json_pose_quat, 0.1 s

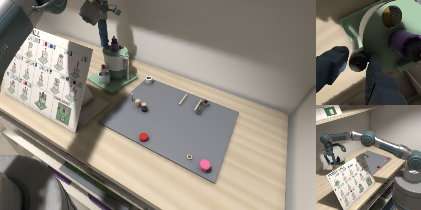R 681 309 161, -13 -12 -98, -70 -69 18, 30. Base. Camera 113 -322 546, 64 36 -68, 54 -84 6
{"arm": {"position": [0.681, 0.309, 0.161], "rotation": [0.080, 0.918, -0.386, -0.038], "gripper": 0.030}, "base": [0.000, 0.000, 0.000]}

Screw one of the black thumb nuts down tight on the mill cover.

{"arm": {"position": [0.687, 0.304, 0.162], "rotation": [0.090, 0.983, -0.157, -0.014]}}
